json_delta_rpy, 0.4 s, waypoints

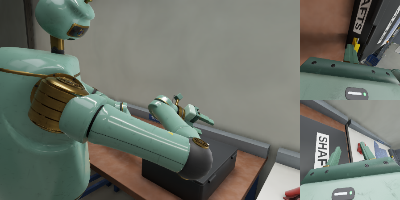R 584 -107 222, 90 -11 -42, 28 -58 76, 60. L 390 56 76, 30 -63 -71, 31 -65 70, 0. Base. Camera 62 -705 509, 41 88 -24, 91 -41 4

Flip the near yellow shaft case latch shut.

{"left": {"position": {"x": 3.5, "y": -6.4, "z": 15.7}}, "base": {"forward": -0.1, "left": 0.1, "turn_left": 0.0}}
